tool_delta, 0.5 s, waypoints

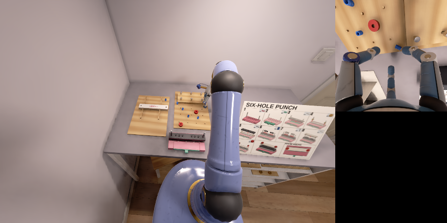R 272 633 569, -6 99 -10, 71 11 69, 57, tips 0 -36 146, 32 18 147, -32 18 147. Base. Head 5 52. Camera 703, 0 78 62, 100 0 0

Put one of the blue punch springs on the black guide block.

R508504518487503475468t500516499i484491497m516490497 B500500500 E500499
